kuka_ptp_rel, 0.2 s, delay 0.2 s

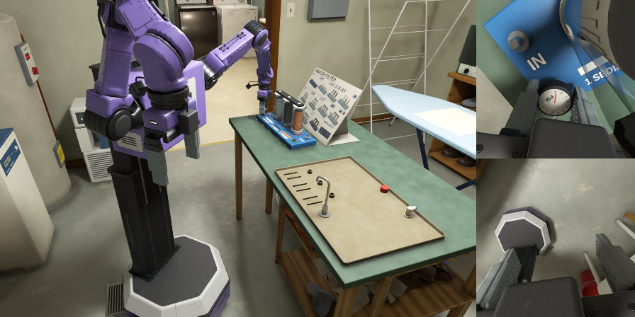R joints 169 -13 -36 100 46 -95 -10, 420 -381 416, 0 0 -100, 0 -100 0, 94. L joints 142 48 -71 87 49 -50 -86, 146 740 67, 0 0 -100, 9 -100 0, 41. Torso joints 725. Base. Camera 755 -787 736, -39 77 -51, 89 45 -1

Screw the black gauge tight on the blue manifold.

R: PTP_REL {A1 0.22, A2 -0.29, A3 0.13, A4 0.23, A5 0.08, A6 -0.02, A7 0.10}
L: PTP_REL {A1 1.94, A2 0.59, A3 -0.20, A4 -0.07, A5 -2.80, A6 1.17, A7 -13.51}
L: GRIP(36.8)
